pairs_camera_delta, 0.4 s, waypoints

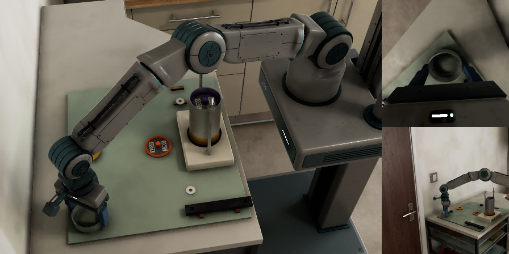R -244 207 1168, 0 65 76, -90 -33 28, 79. Base. Camera 1059, 0 -65 -76

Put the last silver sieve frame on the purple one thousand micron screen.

position x=+15 y=-41 z=-23 grip=-10 | base forward=+0 left=+0 turn_left=+0.0
